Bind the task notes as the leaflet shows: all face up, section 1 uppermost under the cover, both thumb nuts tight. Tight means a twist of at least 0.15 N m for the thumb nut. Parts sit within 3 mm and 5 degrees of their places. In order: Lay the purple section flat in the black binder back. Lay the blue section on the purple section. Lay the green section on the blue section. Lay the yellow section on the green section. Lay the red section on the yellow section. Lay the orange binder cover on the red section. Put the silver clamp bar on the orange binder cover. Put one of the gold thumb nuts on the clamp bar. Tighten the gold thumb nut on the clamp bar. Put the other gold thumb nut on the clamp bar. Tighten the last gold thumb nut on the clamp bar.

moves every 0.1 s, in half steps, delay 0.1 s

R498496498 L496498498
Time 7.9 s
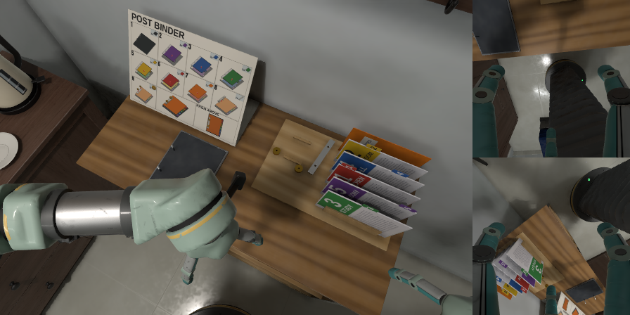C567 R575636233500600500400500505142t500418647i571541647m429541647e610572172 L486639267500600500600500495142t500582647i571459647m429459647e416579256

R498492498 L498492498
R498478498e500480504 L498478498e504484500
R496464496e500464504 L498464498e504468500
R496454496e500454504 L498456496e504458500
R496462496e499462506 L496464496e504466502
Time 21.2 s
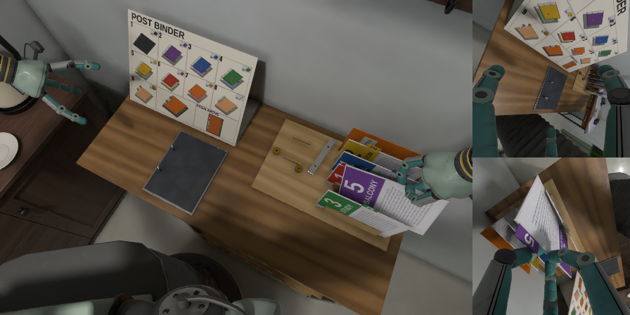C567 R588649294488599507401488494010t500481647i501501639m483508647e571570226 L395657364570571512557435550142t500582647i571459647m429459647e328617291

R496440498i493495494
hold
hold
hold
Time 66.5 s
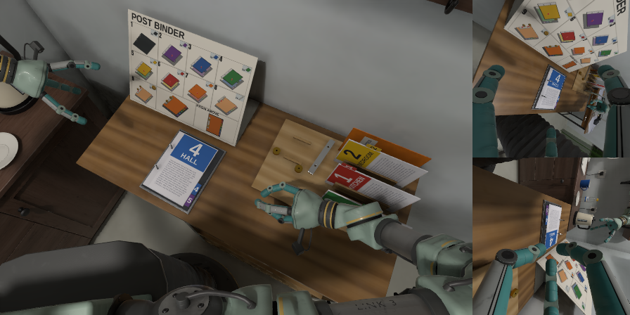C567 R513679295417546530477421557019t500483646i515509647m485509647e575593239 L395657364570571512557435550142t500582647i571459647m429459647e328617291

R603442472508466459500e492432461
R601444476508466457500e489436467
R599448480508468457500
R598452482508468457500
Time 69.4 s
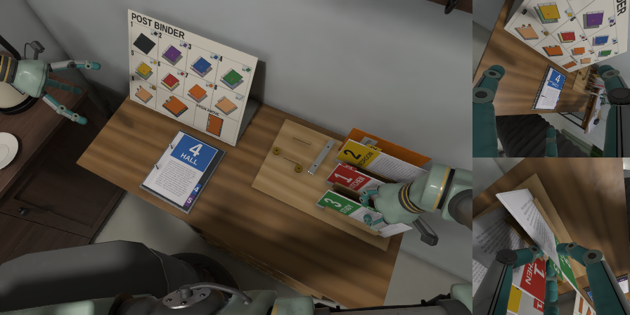C567 R578679289487599507401488495019t500483646i515509647m485509647e572570236 L395657364569571512557435550142t500582647i571459647m429459647e328617291

hold
Rm501500500
hold
hold
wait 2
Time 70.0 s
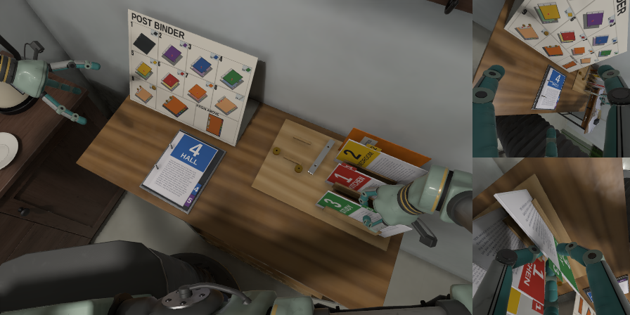C567 R578680288487599507401488494019t500482646i515509647m484508647e572570236 L395657364570571512557435550142t500582647i571459647m429459647e328617291

R498498496
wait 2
Ri487493494
Ri486492493
Ri487492492
Ri487493491
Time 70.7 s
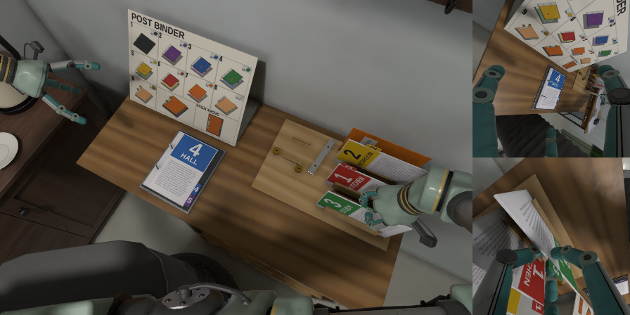C567 R578680288487599507401488494012t500482646i506504643m484508647e572570236 L395657364570571512557435550142t500582647i571459647m429459647e328617291

Ri487493491m501501500
Ri488493491
Rt500501500i488493490
hold
Ri488493491
hold
hold
Ri487493490
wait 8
R498492498
R498490498
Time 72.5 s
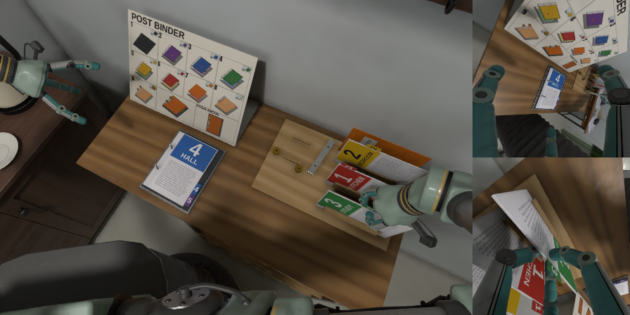C567 R578680288488599507401488494012t500481647i504502642m484508647e572570236 L395657364570571512557435550142t500582647i571459647m429459647e328617291

R498482498
R498474498e499496492
R498454498
R496432496
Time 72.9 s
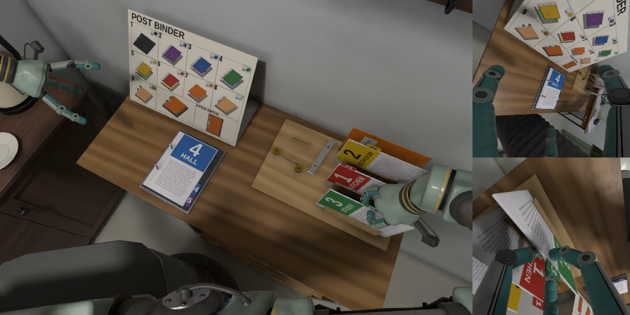C567 R578678288488599507401488494012t500481647i504502642m484507647e571569235 L395657364569571512557435550142t500582647i571459647m429459647e328617291

R496406496
R496386498
R498370498
R498362498
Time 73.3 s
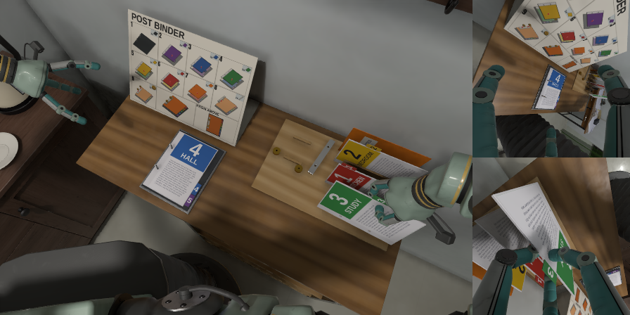C567 R578664288488599507401488495011t500481647i503502641m482507647e569562231 L395657364570571512557435550142t500582647i571459647m429459647e328617291

R498356498i490494492m504503499
R496362498
R496398498
R496440498
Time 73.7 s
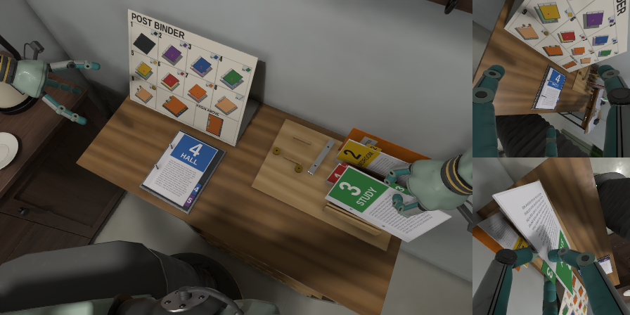C567 R578645288488599507401488495011t500481647i502501640m482507647e563551226 L395657364570571512557435550142t500582647i571459647m429459647e328617291

Rt500502499
hold
hold
hold
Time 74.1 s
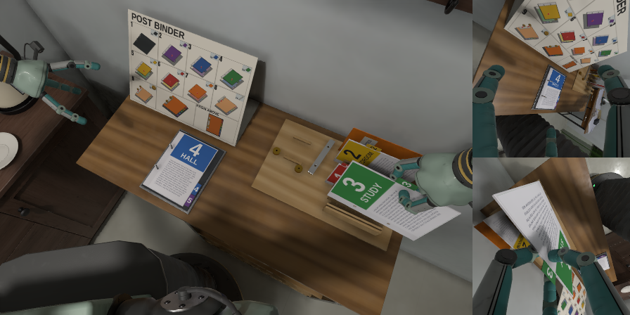C567 R578638288487599507401488495011t500481647i502501640m482507647e561548225 L395657364569571512557435550142t500582647i571459647m429459647e328617291

R471518491499510512500
R443542484498520524500
R419560482496526536500
R411566481496530540500
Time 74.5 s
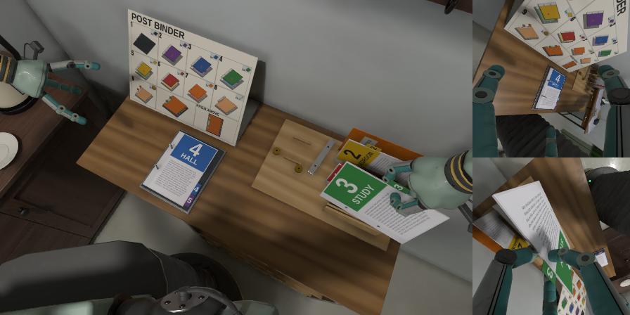C567 R573641287481598507402481500011t500481647i502501640m482507647e561549225 L395657364570571512557435550142t500582647i571459647m429459647e328617291

R409566483496530542500e529556489
R409564485496530542500
R409560489496528544500
R410558491496528544500
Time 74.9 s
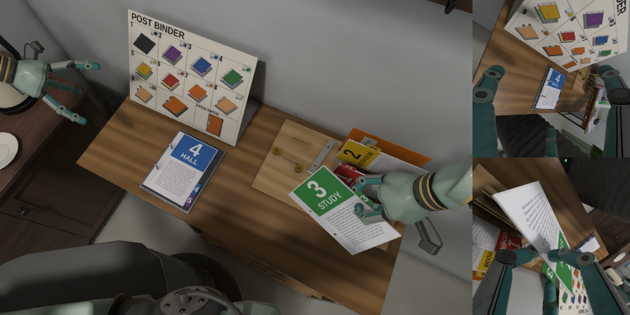C567 R559652285461592509410460516011t500481647i502501640m482507647e566557223 L395657364570571512557435550142t500582647i571459647m429459647e328618291

R410556493496526544500
R412554497496526544500
R409552501494526544500
R411550505494526544500
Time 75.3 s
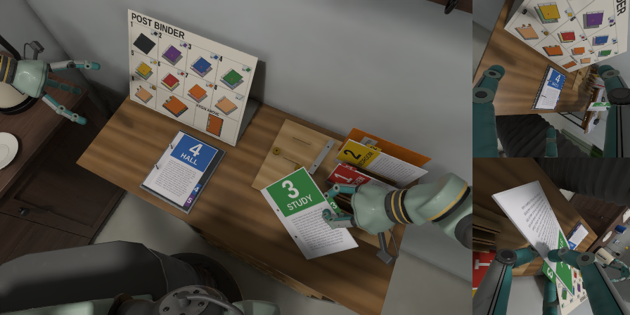C567 R545661284442580514425441530011t500481647i502501640m482507647e570566223 L395657364570571512557435550142t500582647i571459647m429459647e328618291

R409548509494526544500
R408546513494526544500
R406544518492528543500
R405544522490528541500
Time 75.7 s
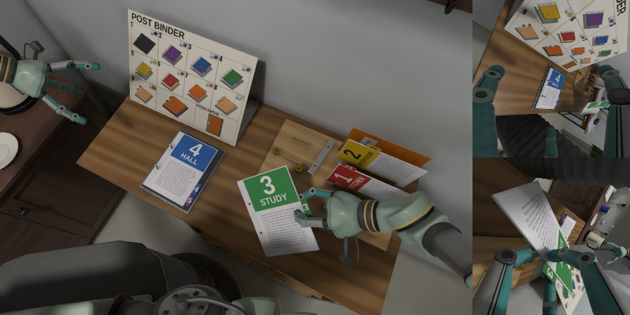C567 R530669286427565520446427542011t500481647i502501640m482507647e573576226 L395657364570571512557435550142t500582647i571459647m429459647e328618291

R403542528490528541500
R400542532490528541500
R398540538488530541500
R397540544486530539500
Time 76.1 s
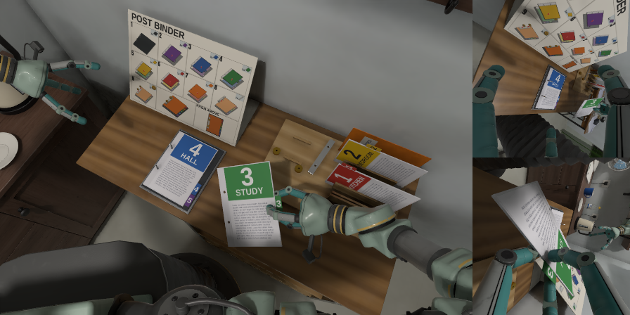C567 R517675290419551527468421552011t500481647i502501640m482507647e575588232 L395657364570571512557435550142t500582647i571459647m429459647e328618291

R394538549484530539500
R392538553484532537500
R389536559482532536500
R387536565480534534500
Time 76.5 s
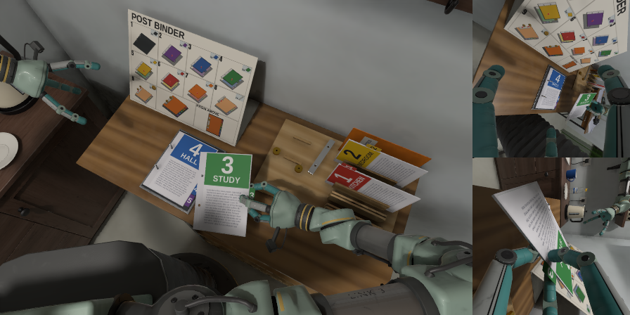C567 R500681298414536537494421561011t500481647i502501640m482507647e575602244 L395657364569571512557435550142t500582647i571459647m429459647e328618291

R386534571479534532500e462596599
R384534575479534532500
R386534577477534530500
R388534577477532528500
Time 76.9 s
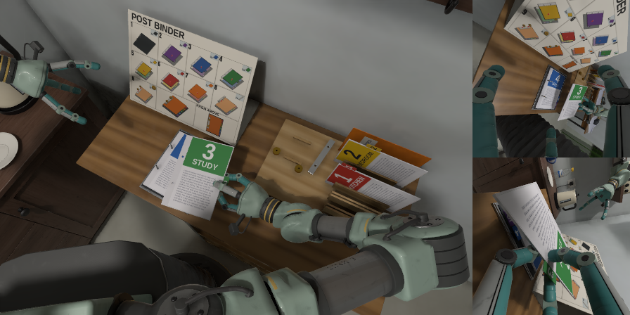C567 R480687311417524551522431569011t500481647i502501640m482507647e570616258 L395657364569571512557435550142t500582647i571459647m429459647e328617291

R407538567482526522500
R429542549486518515500
R459532528
hold
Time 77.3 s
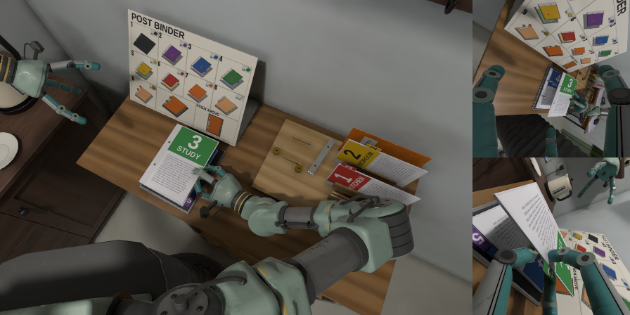C567 R466693321422520559539442571011t500481647i502501640m482507647e561631269 L394657364570571512557435550142t500582647i571459647m429459647e328617291

R494504503
hold
hold
R498498498
hold
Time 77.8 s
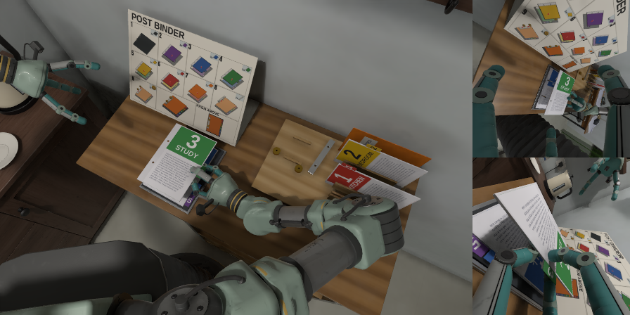C567 R465695322422520560540443571011t500481647i502501640m482507647e558634271 L395657364570571512557435550142t500582647i571459647m429459647e328617291

hold
hold
R500498500
hold
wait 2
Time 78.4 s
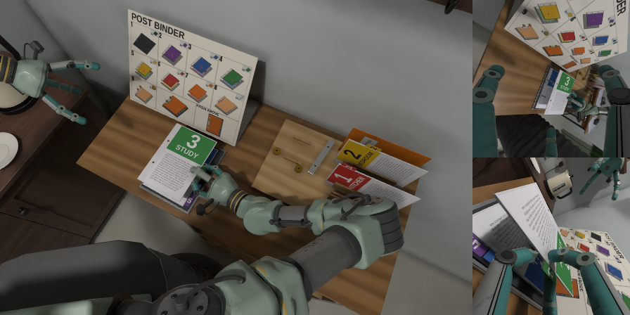C567 R465695322422520560540443571011t500481647i502501640m482507647e558634271 L395657364570571512557435550142t500582647i571459647m429459647e328617291

hold
R496506500
R494518501
R494526501500500498500
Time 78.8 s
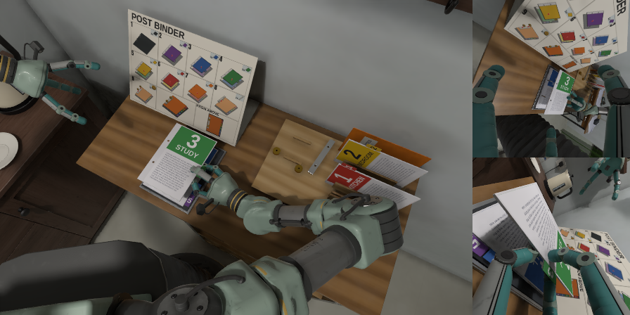C567 R464696323422520560540443571011t500481647i502501640m482507647e558634271 L395657364570571512557435550142t500582647i571459647m429459647e328617291

R494528501
R496522502
R498516500
R498512498
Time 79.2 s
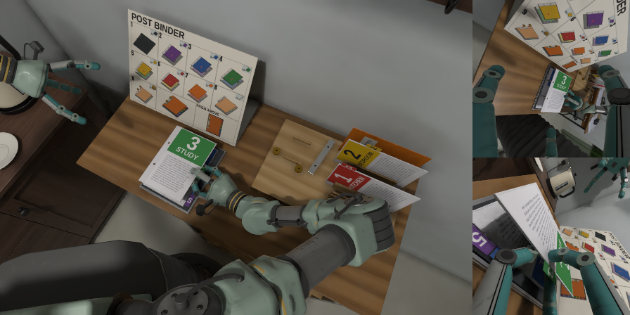C567 R464700323422521560540443571011t500481647i502501640m482507647e556637272 L395657364570571512557435550142t500582647i571459647m429459647e328617291

R498512498498502498500
R496512500493502487500
R496510502488502477500e501484512
R496504500488500477500
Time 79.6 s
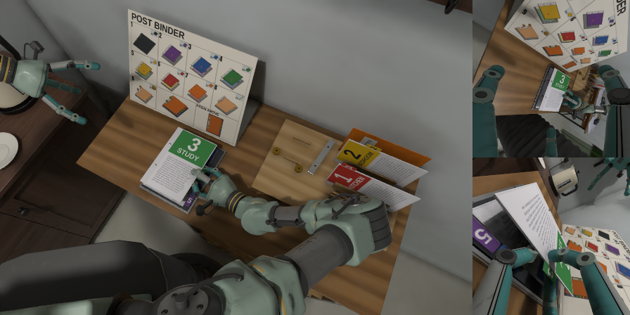C567 R464703323424524560539443572011t500481647i502501640m482507647e555638272 L395657364570571512557435550142t500582647i571459647m429459647e328617291

hold
hold
hold
R498498498
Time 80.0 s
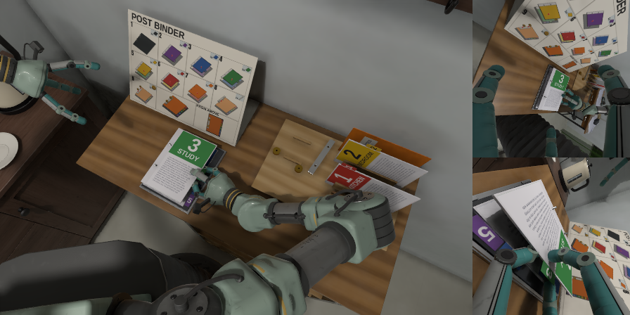C567 R463704324426533559534443575011t500481647i502502640m481507647e556636274 L394657364570571512557435550142t500582647i571459647m429459647e328617291

hold
hold
R498498496
R499498494
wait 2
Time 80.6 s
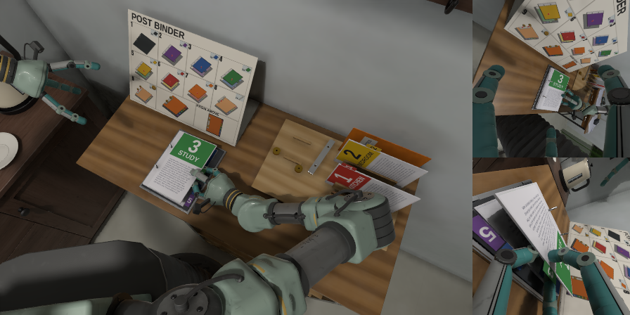C567 R463704323426533559534443575011t500481647i502502640m482507647e556636274 L395657364570571512557435550142t500582647i571459647m429459647e328617291

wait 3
Ri493495494m503502499
R500496496t500501500i497498498m501501500
Rt500499500i501500500m499500500
Ri499500500m500501500
Ri499500500m500501500
Rt500501500i499499499
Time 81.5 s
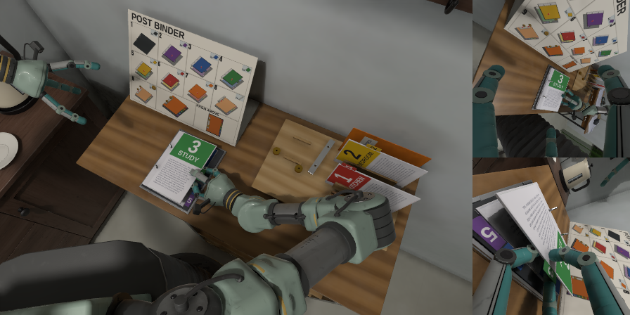C567 R464704323426533559533443575014t500480647i504503641m481507647e556636273 L394657364570571512557435550142t500582647i571459647m429459647e328617291

R503496494m501500500
R507494491i498499499
R516490484i498499499
R522486478t500501499i498499498
